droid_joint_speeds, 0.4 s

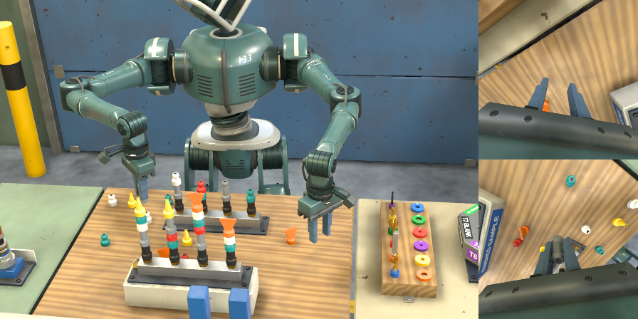R joints 96 40 -91 88 -86 93 -79, 514 -208 163, 0 -1 -100, -81 -59 1, 18. L joints 90 26 -94 45 -87 87 -119, 628 266 106, 0 -1 -100, 67 -74 1, 36. Torso joints 436. Base. Camera 2057 207 1179, -86 -8 -51, -6 100 -6

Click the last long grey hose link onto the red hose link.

[0.09, -0.33, 0.10, 0.31, 0.13, 0.09, 0.66, 0.87, -0.01, 0.00, 0.00, 0.00, 0.00, -0.01, 0.00, 0.68, 0.007, 0.000, 0.000, 0.000]
